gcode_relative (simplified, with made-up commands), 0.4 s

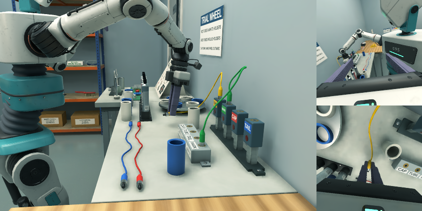R 432 -411 56, -13 8 -99, -44 -90 -1, 13. L 350 47 395, -41 -88 -22, -90 43 -5, 128. Camera -242 -1059 306, 66 71 -23, 73 -68 0

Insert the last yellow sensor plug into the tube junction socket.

T1 G91 G1 X-13.8 Y-29.2 Z39.5 A-5.9 B-14.3 C1.6 S0.0
